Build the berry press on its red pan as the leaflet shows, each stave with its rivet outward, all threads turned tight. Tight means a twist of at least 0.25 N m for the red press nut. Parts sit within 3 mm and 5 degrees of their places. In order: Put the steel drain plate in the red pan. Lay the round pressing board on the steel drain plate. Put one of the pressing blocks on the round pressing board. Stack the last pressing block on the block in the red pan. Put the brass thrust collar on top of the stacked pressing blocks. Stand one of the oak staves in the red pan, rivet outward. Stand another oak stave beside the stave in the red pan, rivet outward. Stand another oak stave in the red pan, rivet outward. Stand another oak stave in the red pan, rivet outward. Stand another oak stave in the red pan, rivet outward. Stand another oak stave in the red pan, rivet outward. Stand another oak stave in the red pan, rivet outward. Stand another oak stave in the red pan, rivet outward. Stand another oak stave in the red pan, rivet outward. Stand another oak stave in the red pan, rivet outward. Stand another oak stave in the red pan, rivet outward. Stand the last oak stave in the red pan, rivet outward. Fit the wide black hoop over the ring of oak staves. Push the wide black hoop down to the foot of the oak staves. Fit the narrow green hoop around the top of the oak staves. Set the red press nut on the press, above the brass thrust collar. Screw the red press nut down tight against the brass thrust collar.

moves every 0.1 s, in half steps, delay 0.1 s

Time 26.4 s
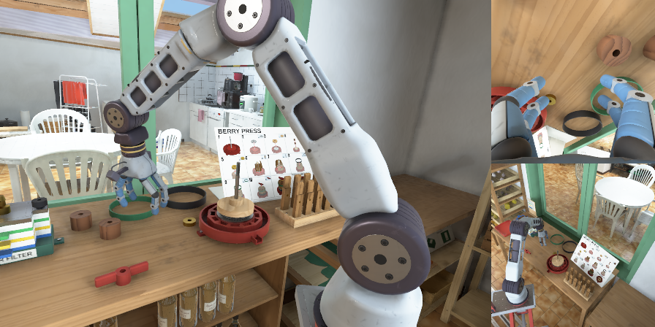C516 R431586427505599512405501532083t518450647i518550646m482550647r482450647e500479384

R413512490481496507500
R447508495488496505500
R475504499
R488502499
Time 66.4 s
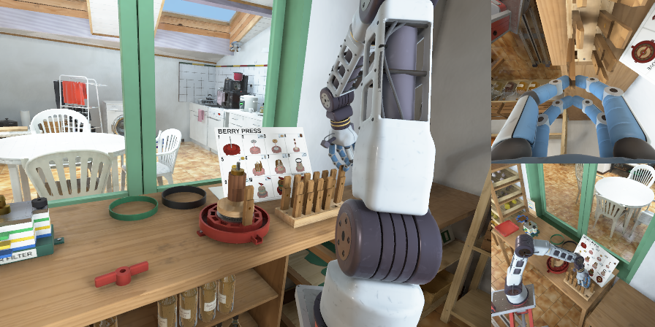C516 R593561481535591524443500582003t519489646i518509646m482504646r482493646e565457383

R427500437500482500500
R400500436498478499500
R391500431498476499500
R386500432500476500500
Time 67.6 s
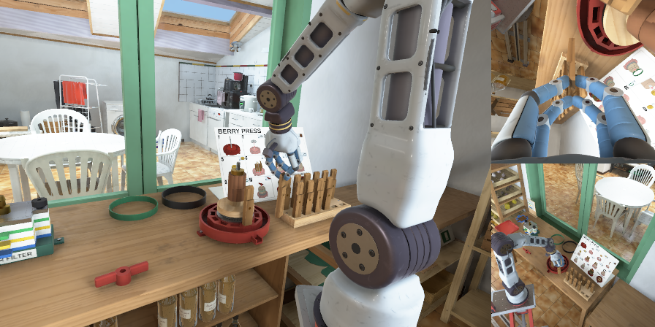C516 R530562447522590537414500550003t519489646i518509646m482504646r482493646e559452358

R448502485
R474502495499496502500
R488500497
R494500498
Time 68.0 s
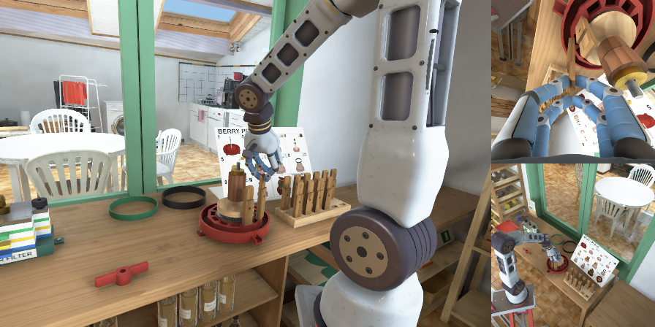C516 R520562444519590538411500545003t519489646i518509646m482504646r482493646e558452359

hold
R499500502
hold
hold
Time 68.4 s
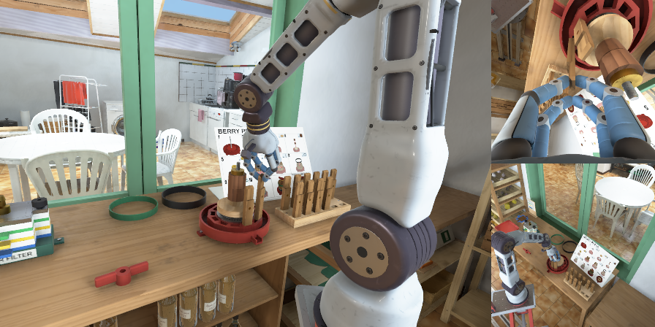C516 R519562443519590538411500545003t519489646i518509646m482504646r482493646e557452359

hold
hold
R498500501498496499500
R493498504496492499500
R492498506496490499500
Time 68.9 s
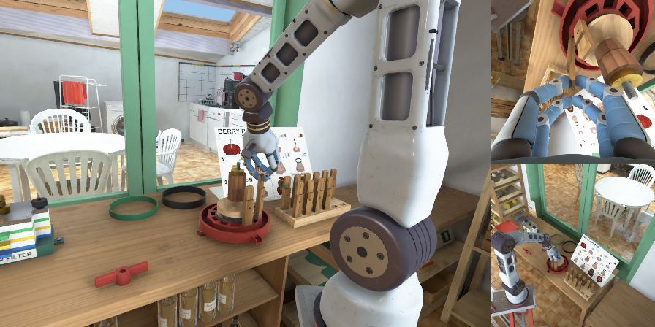C516 R519562444518591537410500543003t519489646i518509646m482504646r482493646e557452359

R492498506498490499500
R492500506498494499500
R490502505
R493508504
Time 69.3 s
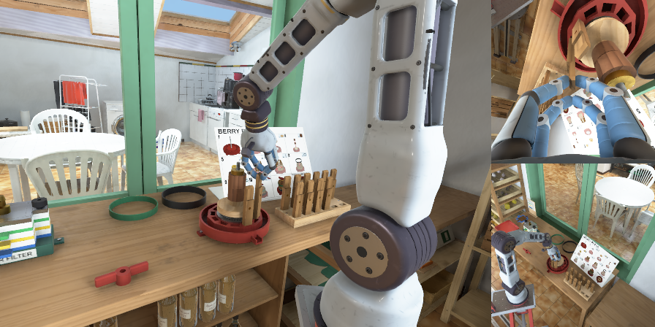C516 R517562445517591537408501539003t519489646i518509646m482504646r482493646e556453361

R498512501
R500518500
R501522498
R501518498
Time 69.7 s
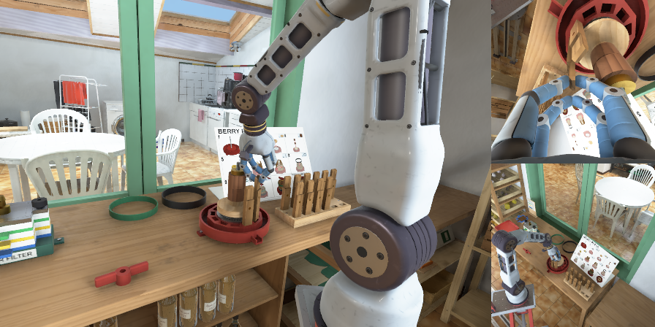C516 R517565445517591537408501539003t519489646i518509646m482504646r482493646e555453362

R500510500
hold
hold
hold
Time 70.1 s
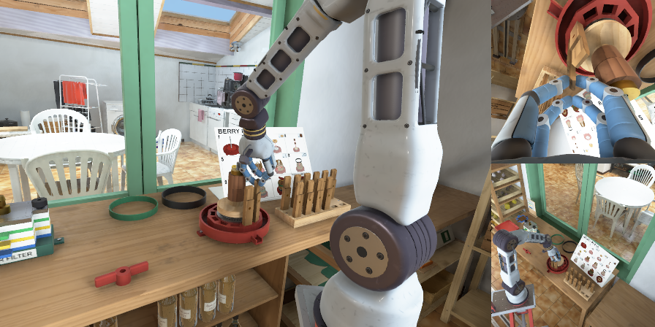C516 R517567445517591537408501539003t519489646i518509646m482504646r482493646e554453363

R500510500t500506497i500491496m500492496r500509496
R500518500t500501500i500499500m500499500r500501500
R500518500t500499500i500501500m500501500r500499500
R500512500
R501506498t500499499i500500499m500500499r500499499
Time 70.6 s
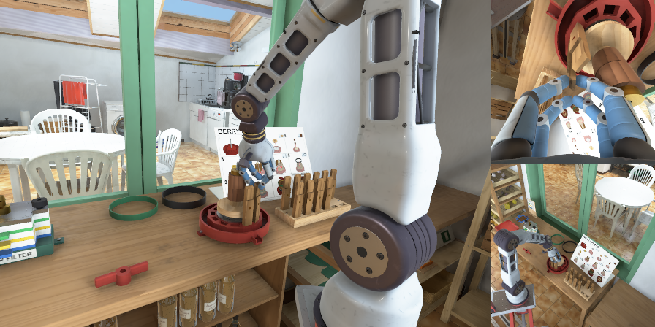C516 R517569445517591537408501539007t519488647i518511647m482506646r482492646e553453365

R502502499t500499500i500501500m500501500
Rt500495500i500505500m500505500r500495500
R502498501t500494500i500506500m500510500r500493500
R502486501500502500500t500496500r500493501
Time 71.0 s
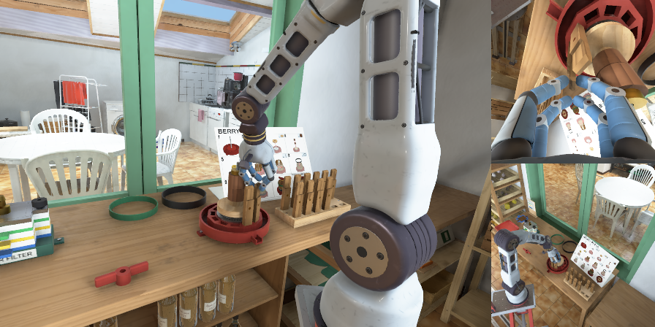C516 R517570445517591537408501539012t519485646i518513646m482509646r482489646e553453365

R507470504500504500500i500505501
R530456517500512500500t500501501m500503501
R558454531500520500500t500501500i500501500
R584472547502524501500
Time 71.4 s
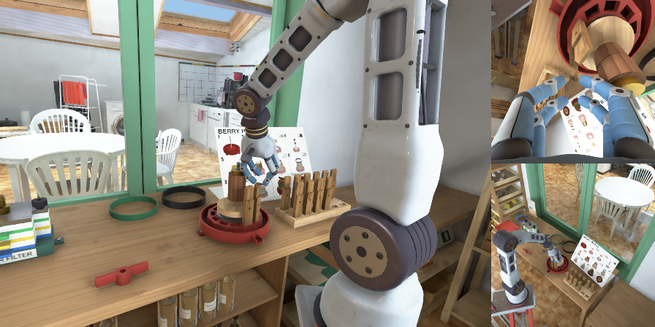C516 R521563447519591536410501544019t519482647i518518647m482516646r482484647e556453362

R600494556502526499500
R609508561501528498500
R611510561501528498500
R613510562502528499500
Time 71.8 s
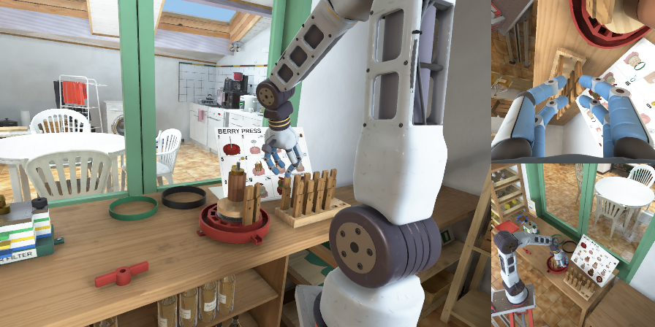C516 R542562458525591532420501560018t519483646i518517646m482517647r482484647e557453367

R613508562502528499500
R613510562502528499500
R611510561502528499500
R602508557502526499500
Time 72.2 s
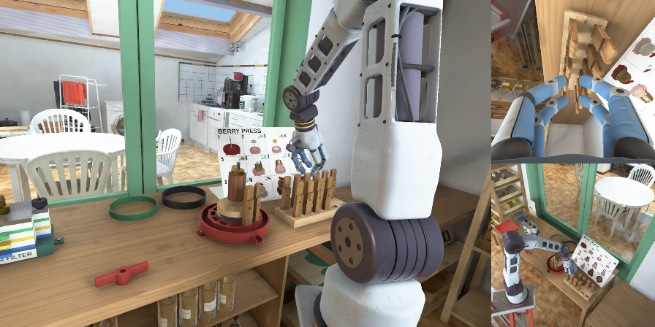C516 R565564471531591528433500574018t519483646i518517646m482517647r482484647e559455377

R589510551501522498500
R564520537501516498500
R538530521501510498500
R514532508
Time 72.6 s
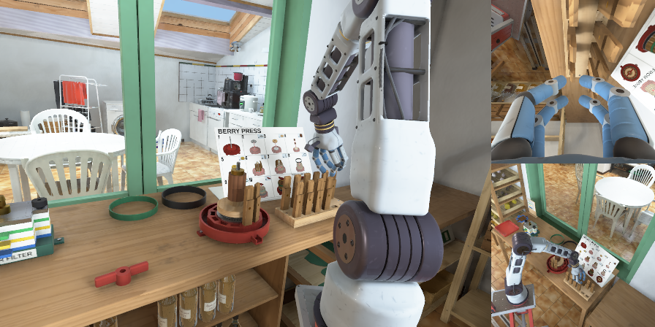C516 R581567480535591523444501583018t519483646i518517646m482517647r482484647e562458387

R503528503
R500518500
R500510500
R500506500
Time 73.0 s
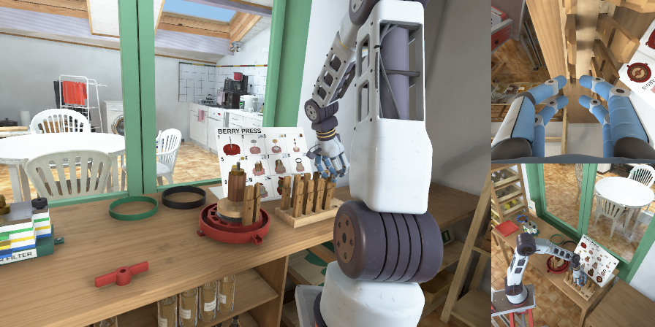C516 R582572480536591523445501583018t519483646i518517646m482517647r482484647e562459390

hold
hold
hold
Rt500503500i500497500m500496500r500503500
R500502500t500504500i500496500m500494500r500505500
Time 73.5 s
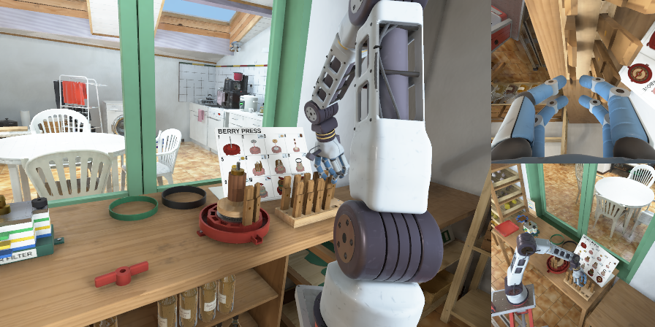C516 R582572481536591523445501583018t519483646i518517646m482517647r482484647e562459390

Rt500504500i500496500r500505500
Rt500504500i500496500m500494500r500505500
Rt500504500i500496500m500494500r500505500
Rt500504500i500496500m500494500r500505500
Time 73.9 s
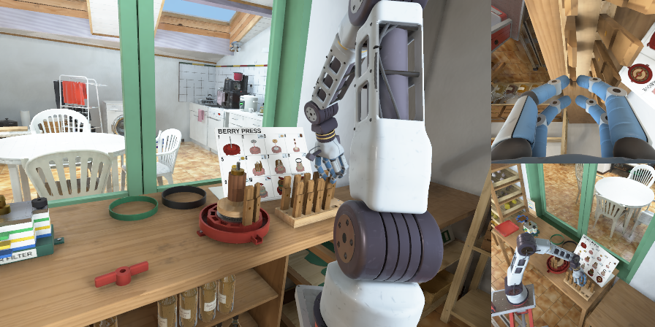C516 R582573481536591523445501583007t519489646i518512646m482509647r482490647e562459390

Rt499500500i500500501m500495500r500505500
Rt500502499i500496498m500496498r500503498
Rt500507497i500489495m500490494r500510495
R500498500t500512495i500483492m500484491r500516492
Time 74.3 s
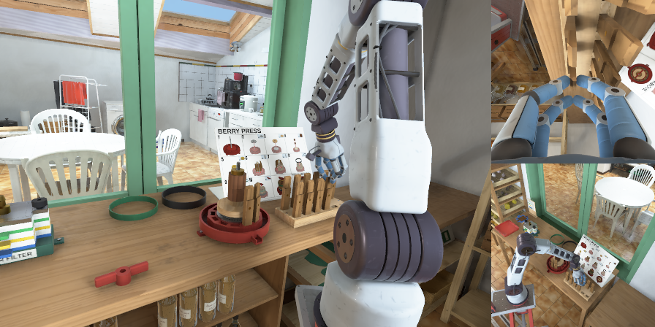C516 R582573481536591523445501583006t518489647i518511647m482506647r482493647e562459390

R500484500t500512494i500483492m500483491r500517491
R501466498t500512494i500482492
R508448488500498500500
R514442475500494500500t500511495
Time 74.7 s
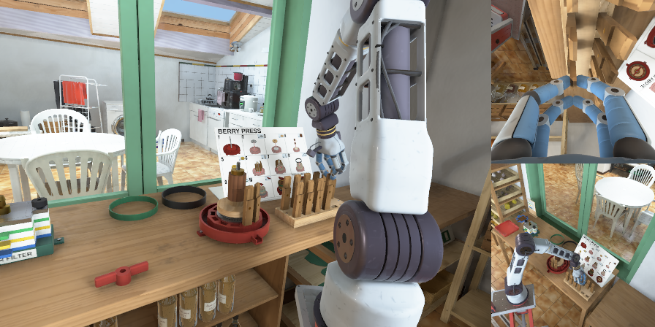C516 R583567480536591523444501583003t519491646i518510646m482505646r482494646e562458386

R513458449500484500500
R501484432500474500500
R465496425500464500500
R426500433500456500500
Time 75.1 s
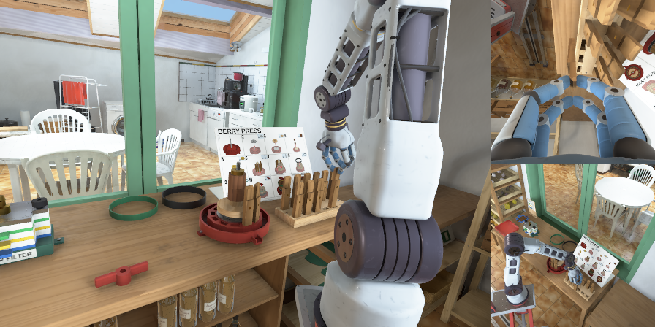C516 R582561468531590529431500573003t519491646i518510646m482505646r482494646e563454370

R396500435499450502500
R387502436499448502500
R381500445499446502500
R377502458498446501500
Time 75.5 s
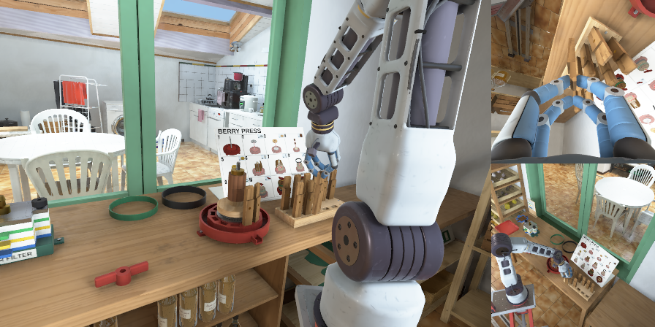C516 R560561455519590538410500544003t519491646i518510646m482505646r482494646e563452354

R371502477498448501500
R369504491499452502500
R372504505499456502500
R383502510499460502500
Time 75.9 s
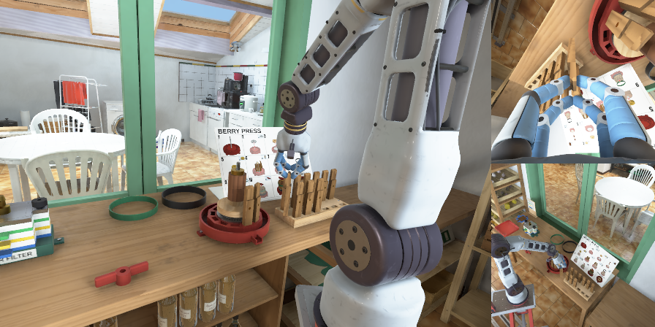C516 R537562452507590542401500515003t519491646i518510646m482505646r482494646e563452353

R412502510499470502500
R446500505499480502500
R472500504
R485500502499496502500
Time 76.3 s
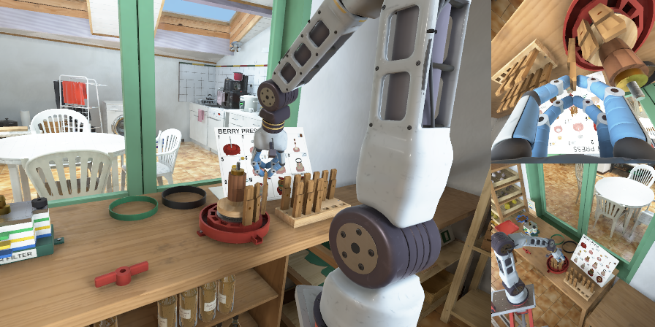C516 R520562454498591542400500496003t519491646i518510646m482505646r482494646e560452358

hold
hold
hold
hold
hold
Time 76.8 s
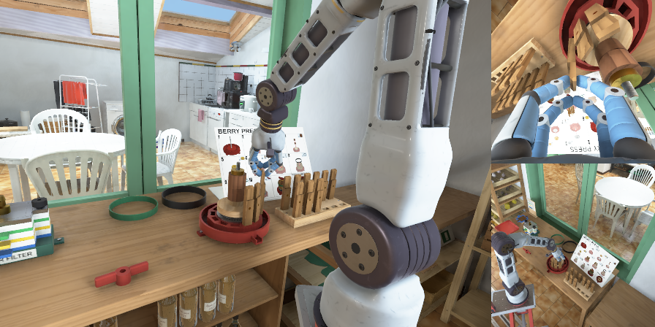C516 R519562454497591542400499495003t519491646i518510646m482505646r482494646e559452359

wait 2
R491500502501500498500
R483502501501502498500
R485506500
R494512500
R500518500
